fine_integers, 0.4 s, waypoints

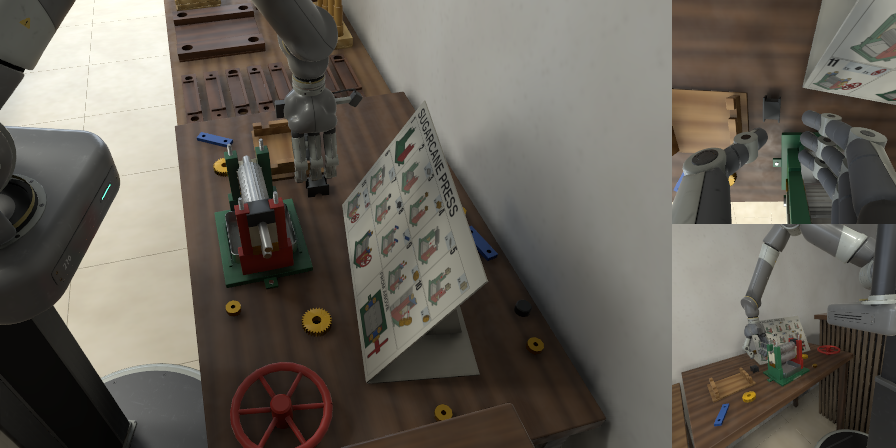R 406 434 109, -1 -1 -100, 30 -95 1, 44, tips 0 -34 176, 30 32 178, 0 33 178, -30 33 178. Base. Camera 532 -427 845, -6 68 -73, 100 9 0
40571,43426,10929,30926,4716,-131,4366,0,-3440,17605,3034,3182,17772,0,3256,17786,-3034,3257,17785,0,0,0

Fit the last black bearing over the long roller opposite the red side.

41387,46052,5620,31091,4539,14,4418,0,-3477,17618,3034,3220,17781,0,3207,17783,-3034,3268,17779,2,0,3
